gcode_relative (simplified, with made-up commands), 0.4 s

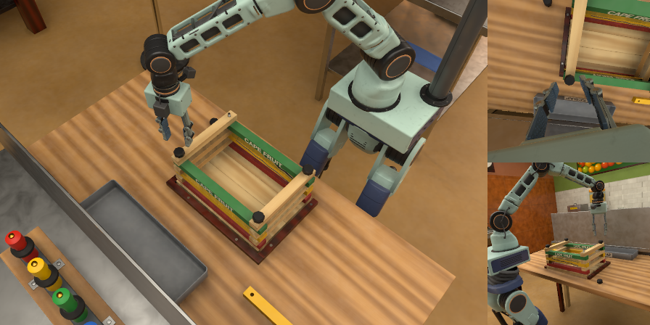R 520 -301 231, -1 0 -100, -39 92 0, 53. Base. Camera 940 347 1154, -42 -40 -81, -68 73 -1

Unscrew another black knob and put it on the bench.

G91 G1 X5.5 Y1.9 Z-1.0 A-0.1 B-0.2 C-0.5 S52.5
